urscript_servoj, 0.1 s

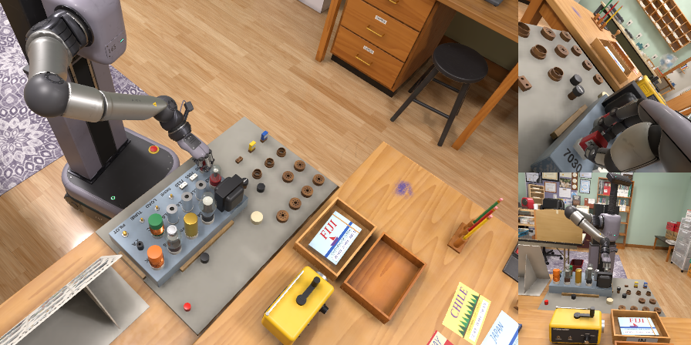R joints 119 48 39 122 -142 -56 107, 507 -150 95, 14 -1 -99, 98 -17 14, 11, tips 13 27 104, 20 51 105, 4 50 105, -8 36 47. Torso joints 685. Base. Camera 864 -747 1089, -17 54 -82, 89 44 11
servoj([2.0768, 0.8329, 0.6870, 2.1356, -2.4863, -0.9858, 1.8711])
rq_move(220)
set_thumb([0.013, 0.027, 0.104])
set_index([0.020, 0.051, 0.105])
set_middle([0.004, 0.050, 0.105])
set_ring([-0.008, 0.036, 0.047])
set_torso([0.685])
set_base([0.000, 0.000, 0.0000])

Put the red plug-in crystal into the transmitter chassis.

servoj([2.1003, 0.8379, 0.6884, 2.1435, -2.4611, -0.9879, 1.8541])
rq_move(201)
set_thumb([0.013, 0.025, 0.104])
set_index([0.020, 0.054, 0.105])
set_middle([0.003, 0.053, 0.105])
set_base([0.000, 0.000, 0.0002])
